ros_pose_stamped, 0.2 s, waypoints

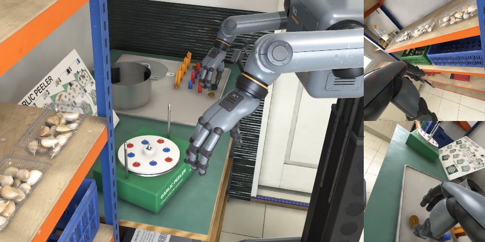R 278 -438 63, 0 0 -100, 74 67 1, 41, tips 17 18 124, 26 75 124, 6 75 125, -13 40 66. L 428 431 385, 0 -1 -100, -87 -50 1, 96, tips 17 13 122, 29 -106 123, 6 -107 125, -18 -107 121. Base. Camera 593 1201 958, -10 -83 -54, -99 10 3
right_pose: {position: {x: 0.2784, y: -0.4377, z: 0.0628}, orientation: {x: 0.406, y: 0.914, z: 0.003, w: 0.001}}
right_gripper: {position: 0.0407}
right_thumb: {thumb_x: 0.0171, thumb_y: 0.0180, thumb_z: 0.1239}
right_index: {index_x: 0.0261, index_y: 0.0751, index_z: 0.1244}
right_middle: {middle_x: 0.0056, middle_y: 0.0754, middle_z: 0.1248}
right_ring: {ring_x: -0.0131, ring_y: 0.0403, ring_z: 0.0664}
left_pose: {position: {x: 0.4275, y: 0.4307, z: 0.3847}, orientation: {x: 0.866, y: -0.500, z: 0.000, w: 0.003}}
left_gripper: {position: 0.0960}
left_thumb: {thumb_x: 0.0169, thumb_y: 0.0126, thumb_z: 0.1220}
left_index: {index_x: 0.0291, index_y: -0.1060, index_z: 0.1235}
left_middle: {middle_x: 0.0056, middle_y: -0.1069, middle_z: 0.1246}
left_ring: {ring_x: -0.0180, ring_y: -0.1070, ring_z: 0.1210}
base: {forward: 0.0000, left: 0.0000, turn_left: 0.000}

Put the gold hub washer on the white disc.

right_pose: {position: {x: 0.2776, y: -0.4366, z: 0.0195}, orientation: {x: 0.406, y: 0.914, z: 0.003, w: 0.000}}
right_gripper: {position: 0.0410}
right_thumb: {thumb_x: 0.0172, thumb_y: 0.0179, thumb_z: 0.1230}
right_index: {index_x: 0.0260, index_y: 0.0752, index_z: 0.1249}
right_middle: {middle_x: 0.0056, middle_y: 0.0757, middle_z: 0.1244}
right_ring: {ring_x: -0.0131, ring_y: 0.0402, ring_z: 0.0670}
left_pose: {position: {x: 0.4277, y: 0.4310, z: 0.3844}, orientation: {x: 0.866, y: -0.500, z: -0.001, w: 0.003}}
base: {forward: -0.0001, left: 0.0000, turn_left: -0.001}
